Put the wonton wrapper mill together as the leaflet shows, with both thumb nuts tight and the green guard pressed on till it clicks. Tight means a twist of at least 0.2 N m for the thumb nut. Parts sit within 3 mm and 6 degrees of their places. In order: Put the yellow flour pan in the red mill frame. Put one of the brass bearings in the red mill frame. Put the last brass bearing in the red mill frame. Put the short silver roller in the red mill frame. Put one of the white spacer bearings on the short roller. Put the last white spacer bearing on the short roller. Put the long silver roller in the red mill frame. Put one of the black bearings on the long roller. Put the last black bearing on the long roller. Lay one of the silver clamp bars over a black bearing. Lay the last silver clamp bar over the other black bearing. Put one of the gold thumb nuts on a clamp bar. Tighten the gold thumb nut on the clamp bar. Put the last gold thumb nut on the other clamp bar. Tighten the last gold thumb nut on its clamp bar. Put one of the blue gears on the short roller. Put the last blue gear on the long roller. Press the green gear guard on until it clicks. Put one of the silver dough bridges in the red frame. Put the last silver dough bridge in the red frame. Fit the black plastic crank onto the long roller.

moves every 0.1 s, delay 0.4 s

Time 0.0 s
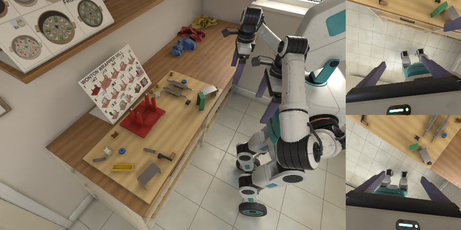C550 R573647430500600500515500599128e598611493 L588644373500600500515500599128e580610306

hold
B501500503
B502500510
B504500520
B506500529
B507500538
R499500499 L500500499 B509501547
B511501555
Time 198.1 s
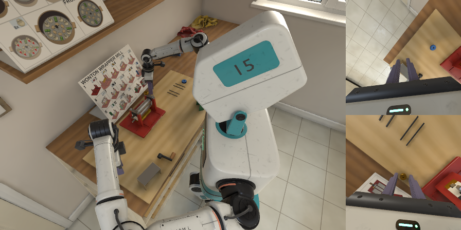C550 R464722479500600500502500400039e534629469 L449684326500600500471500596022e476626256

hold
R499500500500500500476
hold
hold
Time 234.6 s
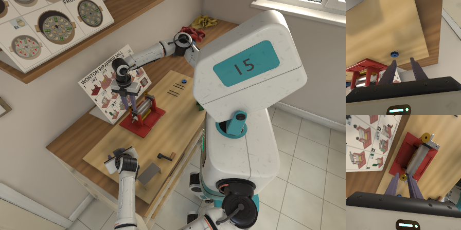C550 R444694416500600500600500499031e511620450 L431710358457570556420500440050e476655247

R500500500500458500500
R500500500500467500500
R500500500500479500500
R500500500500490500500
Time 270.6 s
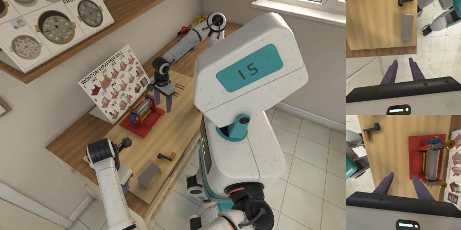C550 R493693422500600500431500572068e557600459 L451684315500600500587501450040e479632251

B500500431
B500500436
B500500443
B500500451
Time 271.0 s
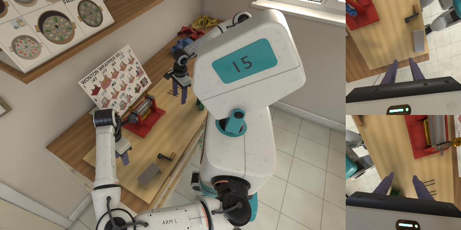C550 R515693437500600500450500586068e586600457 L449684343500600500573500431040e461632274

B500500460
R499500500 B500500470
L499500499 B500500481
B500500492
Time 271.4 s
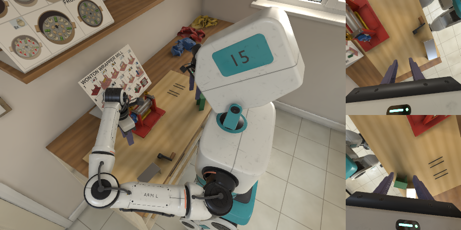C550 R535693445500600500467500594068e607600452 L452684365500600500558500419040e452632294

R499500499
hold
hold
hold
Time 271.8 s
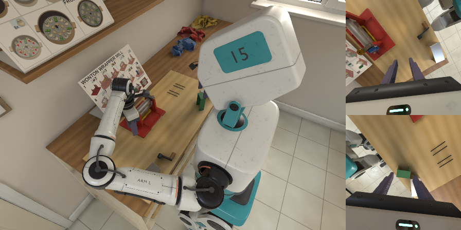C550 R544693447500600500475500597068e614600449 L455683374500600500551501414040e449632301

R499506500
R499512500
R499517500
R500520500e492501504
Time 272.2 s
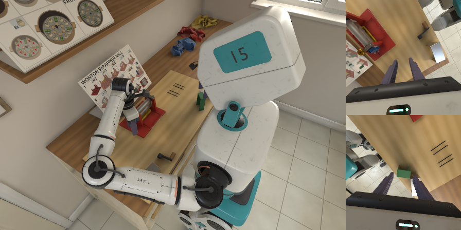C550 R543693447500600500475500597068e614600449 L455683374500600501551501414040e449632301

R500518500e492497502
R500512500e492495499
R500507500e495496499
R499504500e497498500
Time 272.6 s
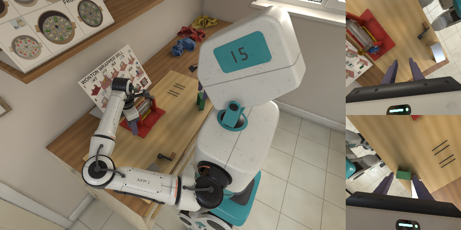C550 R543699447500600500475500597068e610600451 L455684374500600501551501414040e449633301

Re499498499
hold
R500500500
R500500500500500500476
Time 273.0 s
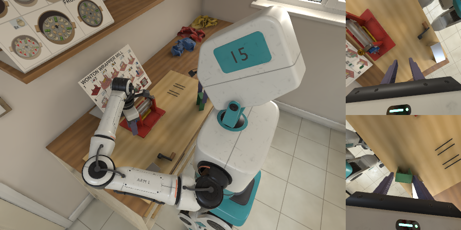C550 R543704447500600500475500597068e607599451 L455683374500600501551501414040e449632301

hold
hold
hold
hold
hold
